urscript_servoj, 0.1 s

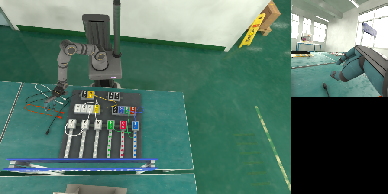R joints 65 47 15 110 -28 -56 42, 486 -369 141, 83 -2 -56, 33 -78 52, 12, tips 13 22 104, 13 57 106, 5 37 62. Torso joints 583. Base. Camera 1035 86 1366, -44 20 -88, 14 98 15
servoj([1.1313, 0.8133, 0.2562, 1.9205, -0.4861, -0.9761, 0.7274])
rq_move(217)
set_thumb([0.013, 0.022, 0.104])
set_index([0.013, 0.057, 0.106])
set_middle([0.005, 0.037, 0.062])
set_torso([0.583])
set_base([0.000, 0.000, 0.0000])

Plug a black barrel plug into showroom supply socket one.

servoj([1.0763, 0.8161, 0.2914, 1.8681, -0.2208, -0.8616, 0.7048])
rq_move(218)
set_index([0.012, 0.057, 0.105])
set_middle([0.005, 0.036, 0.062])
